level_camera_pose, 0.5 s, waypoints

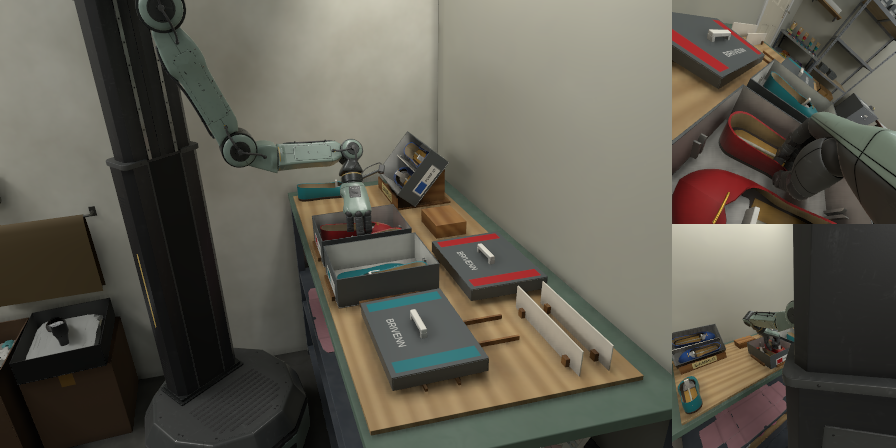R 30 712 1460, -1 100 0, 5 0 -100, 2, tips 19 44 148, 31 65 150, 8 66 150, -14 51 68. Base. Camera 767, -3 41 91, 100 7 0
R507678615499600500505500400002t500500500i500500500m500500500r500500500 B500500500

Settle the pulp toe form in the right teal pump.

R511655605494600502530503405012t500496500i500506500m500506500r501498512
